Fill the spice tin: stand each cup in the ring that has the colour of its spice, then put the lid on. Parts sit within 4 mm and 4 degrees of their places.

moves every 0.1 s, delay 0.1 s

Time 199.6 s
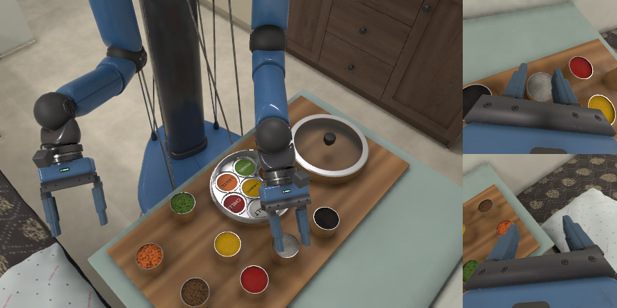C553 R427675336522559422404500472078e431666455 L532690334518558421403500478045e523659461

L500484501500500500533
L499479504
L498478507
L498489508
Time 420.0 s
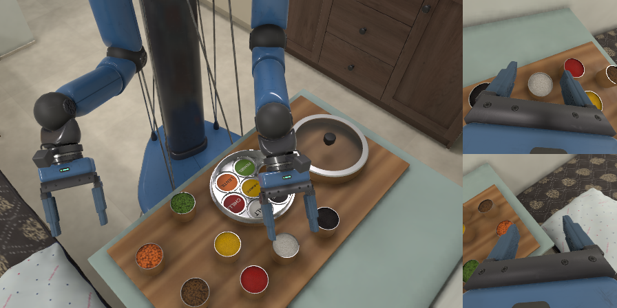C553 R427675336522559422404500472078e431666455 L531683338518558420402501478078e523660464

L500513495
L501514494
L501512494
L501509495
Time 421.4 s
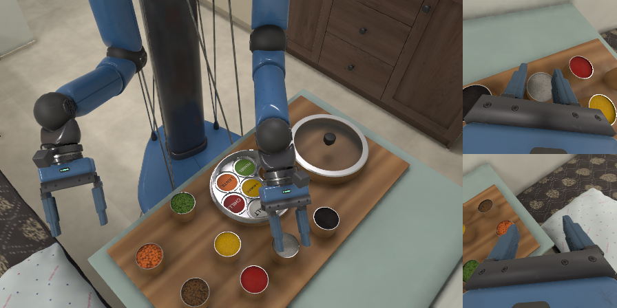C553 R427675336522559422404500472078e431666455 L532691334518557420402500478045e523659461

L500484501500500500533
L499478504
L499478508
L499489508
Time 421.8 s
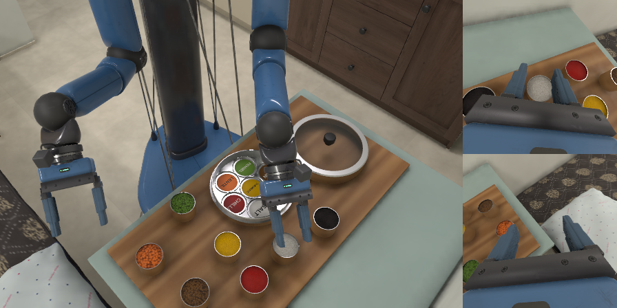C553 R427675336522559422404500472078e431666455 L532685335518557420402500478045e523659462

L499501506
L499505503
hold
hold
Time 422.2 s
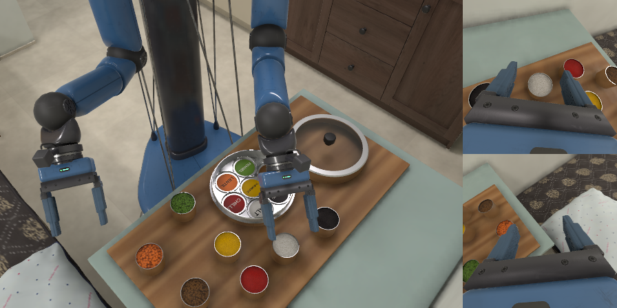C553 R427675336522559422404500472078e431666455 L531683338518557420402500478078e523660464

hold
L501506498
L501512495
L501514494
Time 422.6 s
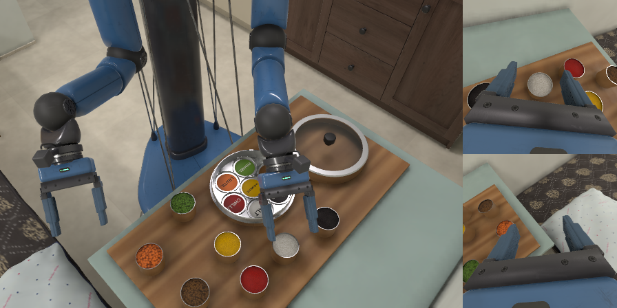C553 R427675336522559422404500472078e431666455 L531684337518557420402500478078e523660464

L501512494
L501509496
L501506498500500501467
L500503499
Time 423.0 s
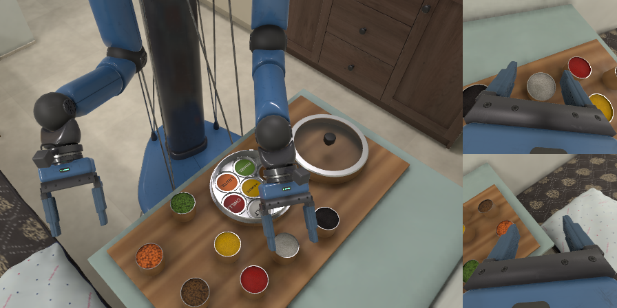C553 R427675336522559422404500472078e431666455 L532690335518557420402500478078e523659462

L500501499
hold
L500500500
hold
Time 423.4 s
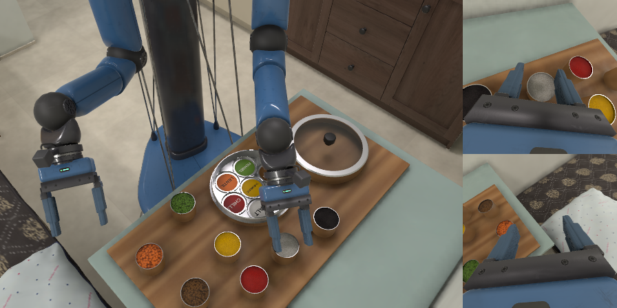C553 R427675336522559422404500472078e431666455 L532691334518558420402500478048e523659461

hold
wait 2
L500493500
L500484501500500500533
L499478504
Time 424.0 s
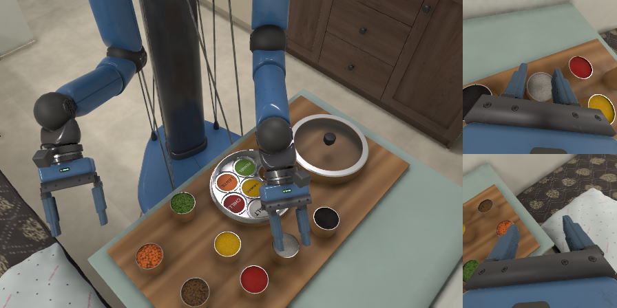C553 R427675336522559422404500472078e431666455 L532690334517558420402500478045e523659461

L498478508
L498489508
L499501506
L500505503
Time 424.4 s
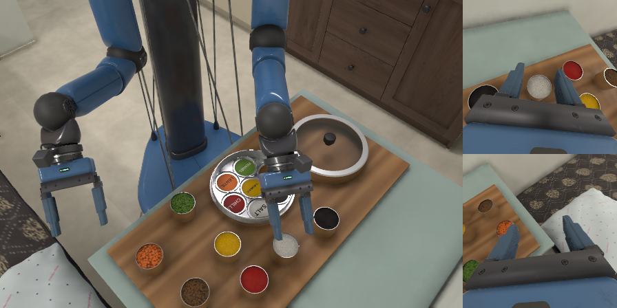C553 R427675336522559422404500472078e431666455 L531682337518557420402500478062e523659463

L500502501
hold
hold
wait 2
L501506497
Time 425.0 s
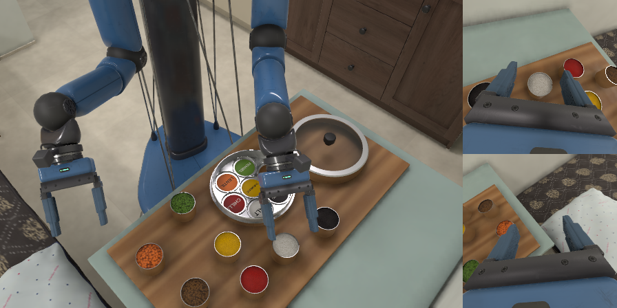C553 R427675336522559422404500472078e431666455 L531683338518558420402500478078e523660464

L501513494
L501514493
L501512494
L501509496
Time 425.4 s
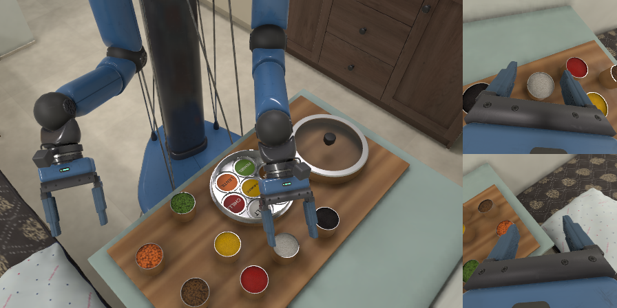C553 R427675336522559422404500472078e431666455 L532687336517558420402499478078e523659462

L500506498500500499467
L500503499
L500502499
hold
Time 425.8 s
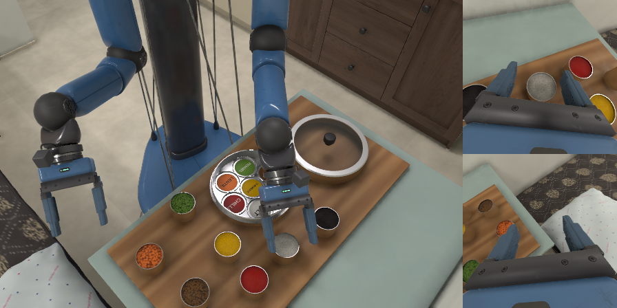C553 R427675336522559422404500472078e431666455 L532690335518557420402500478078e523659461

hold
hold
hold
hold
L500492501
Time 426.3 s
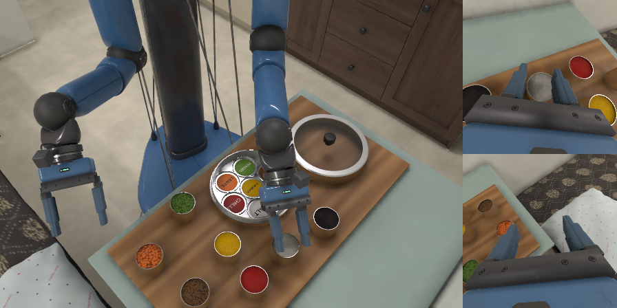C553 R427675336522559422404500472078e431666455 L532691334518557420402500478045e523659461

L500484501500500500533
L499478504
L499478507
L499489508
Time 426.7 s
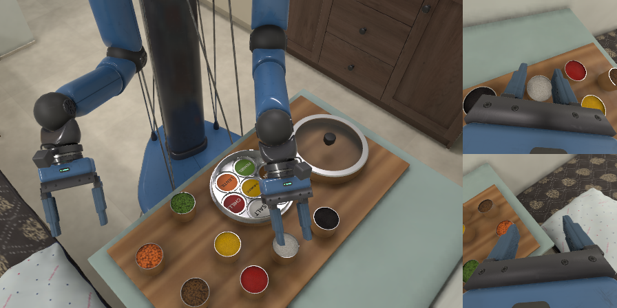C553 R427675336522559422404500472078e431666455 L532684335518557420402500478050e523659462

L499501507
L499504504
hold
hold
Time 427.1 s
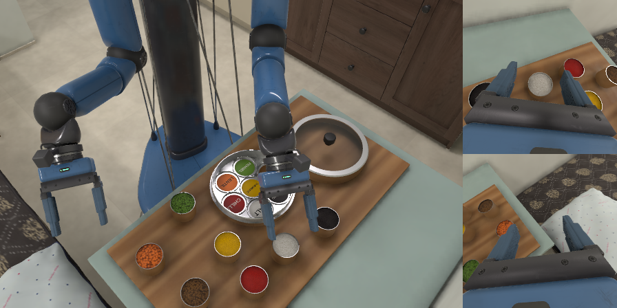C553 R427675336522559422404500472078e431666455 L531683338518557420402500478078e523660464

L500507497
L501513494
L501514493
L501512494
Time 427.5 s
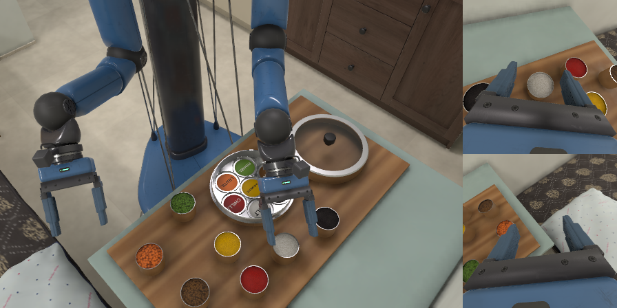C553 R427675336522559422404500472078e431666455 L531687336518558420402500478078e523659463

L501509496
L501506498500500501467
L500503499
L500502499500500500500
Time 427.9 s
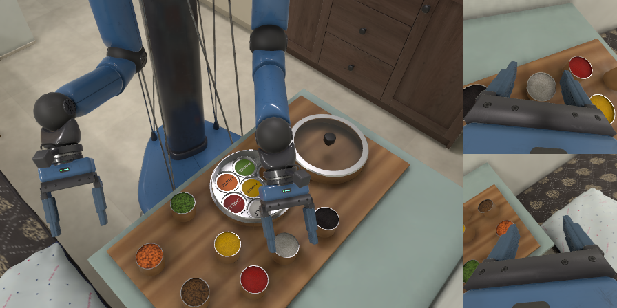C553 R427675336522559422404500472078e431666455 L532690334518558420402500478078e523659461

hold
hold
hold
hold
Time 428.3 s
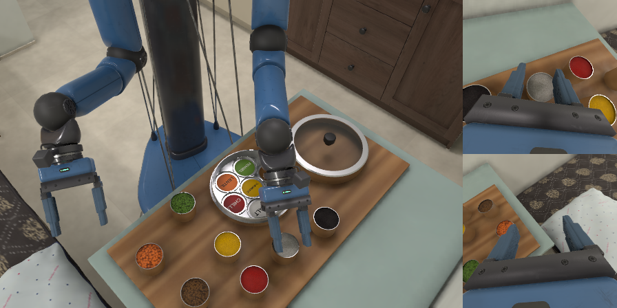C553 R427675336522559422404500472078e431666455 L532691334518558420402500478045e523659461

hold
hold
L500492500
L500484501500500500533
L499478505
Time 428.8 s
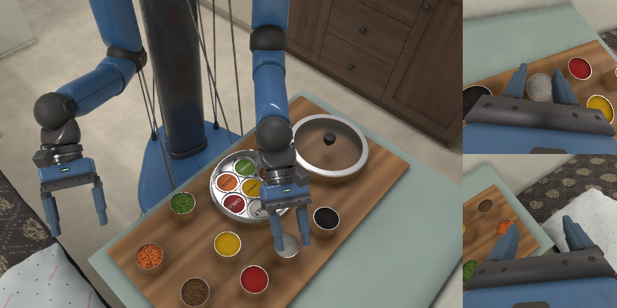C553 R427675336522559422404500472078e431666455 L532688334518557420402500478045e523659461

L499478508
L499489508
L499501506
L499504503
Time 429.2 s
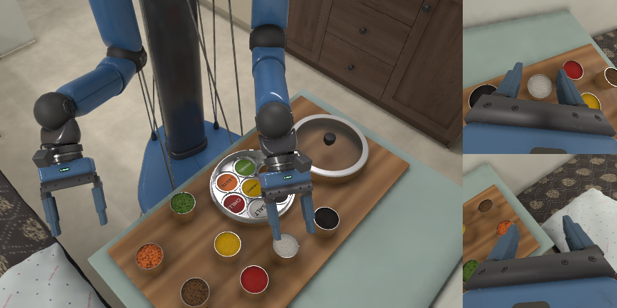C553 R427675336522559422404500472078e431666455 L531682337518558420402500478060e523659463

hold
hold
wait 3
L501507498
L501513495
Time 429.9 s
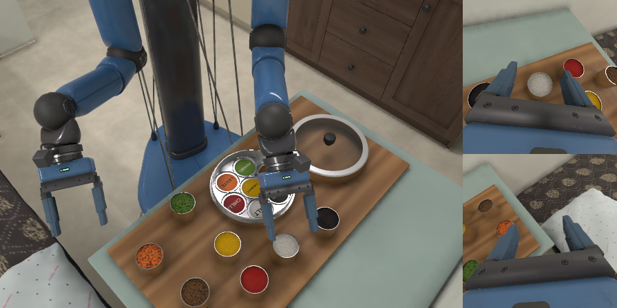C553 R427675336522559422404500472078e431666455 L531683338518558420402500478078e523660464

L501514494
L501512494
L501509496
L500505498500500500467
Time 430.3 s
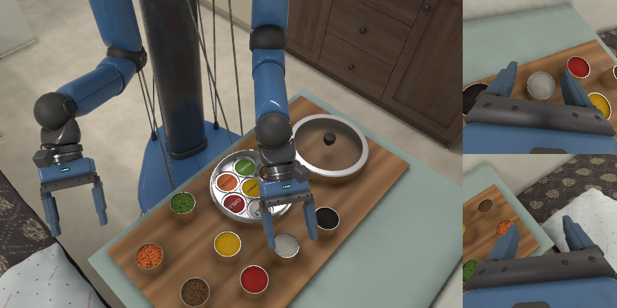C553 R427675336522559422404500472078e431666455 L532689335518558420402500478078e523659462

L500503499
L500502499
hold
hold
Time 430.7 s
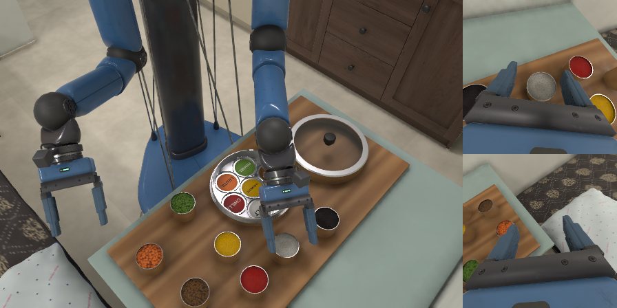C553 R427675336522559422404500472078e431666455 L532691334518558420402500478076e523659461

hold
hold
hold
hold
L500492500
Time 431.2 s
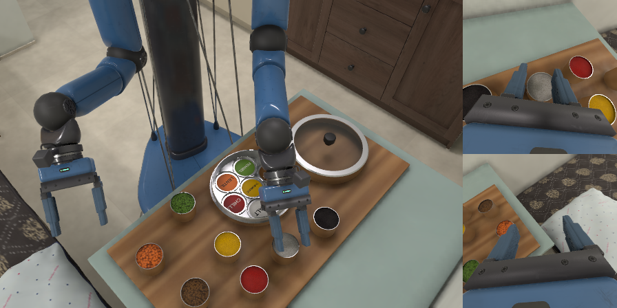C553 R427675336522559422404500472078e431666455 L532691334518558420402500478045e523659461

L500484501500500500533
L499479504
L498479507
L498489508
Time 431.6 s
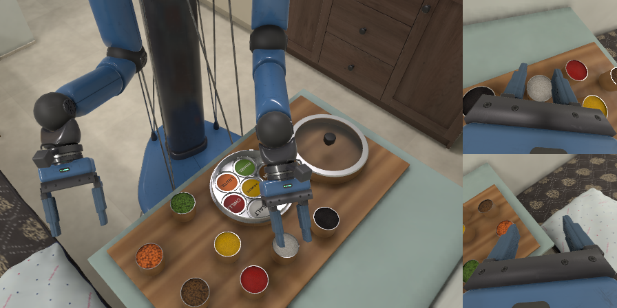C553 R427675336522559422404500472078e431666455 L532686335518558420402500478045e523659462

L499501506
L500504503
hold
hold
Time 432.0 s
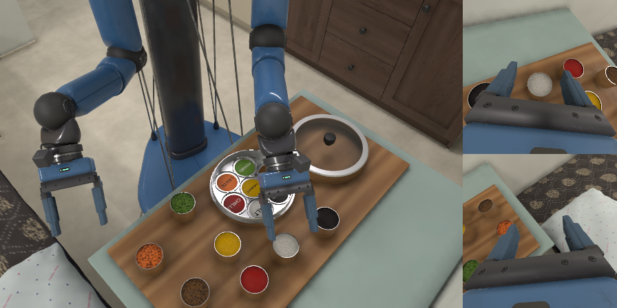C553 R427675336522559422404500472078e431666455 L531683338518558420402500478078e523660464

hold
L500506498
L501512495
L501514494
